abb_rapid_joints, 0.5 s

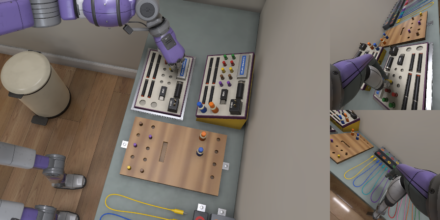R joints 24 33 -12 144 21 -103 33, 362 -192 129, -10 0 -99, 99 0 -10, 96, tips 15 -12 123, 21 106 124, 4 106 125, -13 107 122. L joints 53 49 -21 66 81 -63 -67, 546 394 40, 10 8 -99, -63 78 0, 0, tips 15 -36 125, 16 -55 126, 6 -45 67, -10 -42 59. Torso joints 449. Base. Camera 572 -119 914, -4 37 -93, 100 7 -2
T_ROB_R: MoveAbsJ [24.2,32.6,-11.7,143.9,20.9,-103.4,33.4], vmax, fine, tool0;
T_ROB_R: g_MoveTo 96.0;
T_ROB_R: Set_thumb [14.9,-12.0,123.1];
T_ROB_R: Set_index [21.1,105.6,124.2];
T_ROB_R: Set_middle [3.9,106.3,125.3];
T_ROB_R: Set_ring [-12.5,106.7,121.6];
T_ROB_L: MoveAbsJ [52.9,48.5,-21.0,65.9,81.4,-62.9,-66.5], vmax, fine, tool0;
T_ROB_L: g_MoveTo 0.0;
T_ROB_L: Set_thumb [15.2,-36.2,124.8];
T_ROB_L: Set_index [16.4,-55.2,126.2];
T_ROB_L: Set_middle [6.2,-44.6,66.5];
T_ROB_L: Set_ring [-9.7,-42.1,58.9];
Set_torso [448.6];
Set_base [0.0,0.0,0.0];

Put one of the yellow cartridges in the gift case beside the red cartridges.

T_ROB_L: MoveAbsJ [52.8,48.1,-21.2,65.3,81.0,-62.2,-67.0], vmax, fine, tool0;
T_ROB_L: Set_thumb [16.3,-43.3,122.7];
T_ROB_L: Set_index [17.3,-49.3,124.2];
T_ROB_L: Set_middle [6.2,-44.5,66.4];
T_ROB_L: Set_ring [-10.5,-41.5,59.8];
